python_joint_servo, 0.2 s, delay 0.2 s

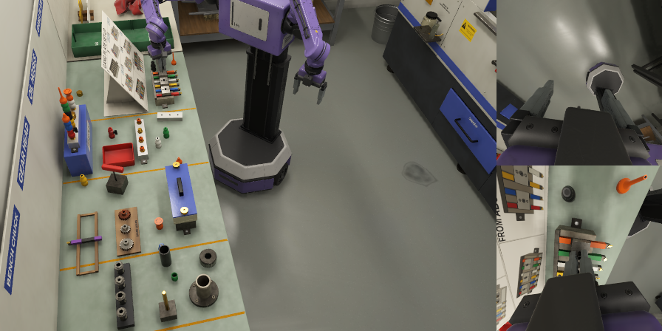R joints 56 70 121 122 -60 -116 -159, 423 -282 87, -1 0 -100, -91 41 1, 9. L joints 161 -14 -42 116 46 -72 -32, 380 431 246, 0 0 -100, 0 -100 0, 94. Torso joints 773. Base. Camera 1646 858 1351, -57 -30 -76, -52 85 6
right.servo_j([0.985, 1.229, 2.106, 2.122, -1.055, -2.028, -2.778])
right.gripper.move(0.009)
left.servo_j([2.815, -0.238, -0.740, 2.027, 0.799, -1.255, -0.564])
left.gripper.move(0.094)
torso.move(0.773)
base.move(0.000, 0.000, 0.000)

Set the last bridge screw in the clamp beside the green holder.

right.servo_j([0.972, 1.228, 2.100, 2.119, -1.080, -2.008, -2.791])
right.gripper.move(0.000)
